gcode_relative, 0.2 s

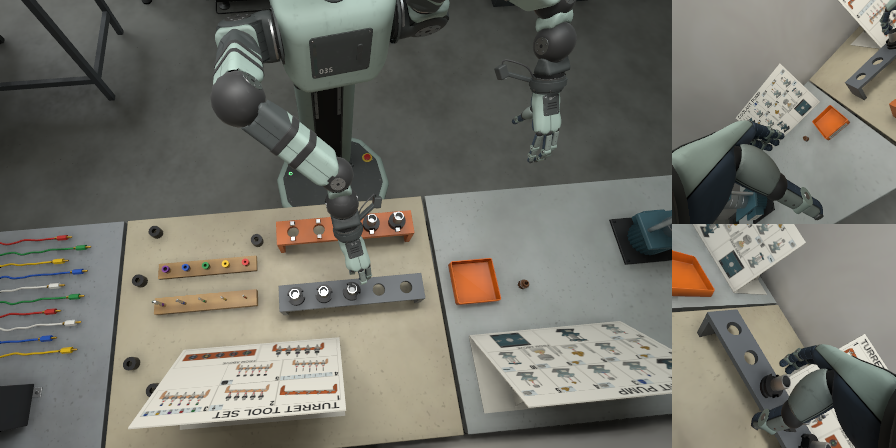R 577 -59 175, -1 0 -100, 100 9 -1, 66, tips 12 0 105, 20 78 106, 5 78 106, -8 34 55. L 430 345 354, 0 0 -100, -100 0 0, 81, tips 13 10 103, 18 -89 104, 3 -89 105, -11 -90 102. Base. Camera 785 -162 1087, -33 7 -94, 23 97 0

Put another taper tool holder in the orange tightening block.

T1 G91 G1 X32.1 Y-18.0 Z-7.3 A-0.1 B0.1 C-7.7 S65.3
